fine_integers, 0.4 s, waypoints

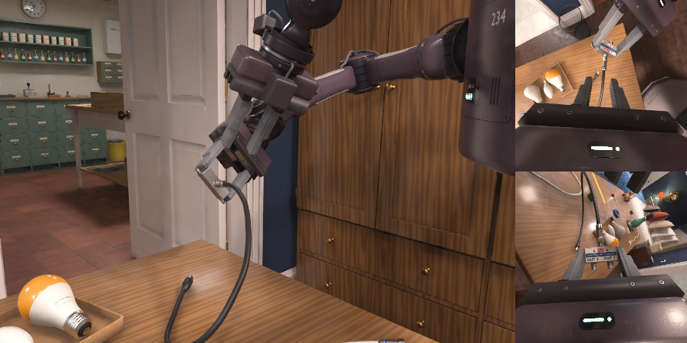R 539 -17 147, 29 87 -40, 57 18 80, 54. L 488 52 219, 44 -21 -87, -82 -49 -30, 30. Base. Camera 402 631 294, 11 -97 -20, -99 -11 1
53878,-1739,14704,-10275,-23284,-16620,5387,48785,5218,21931,-25446,15638,-7797,2998,0,0,0

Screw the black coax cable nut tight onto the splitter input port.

54989,-2221,10614,-11802,-24088,-10936,4013,48351,9834,24236,-30013,15013,-5852,2998,9,-8,-1
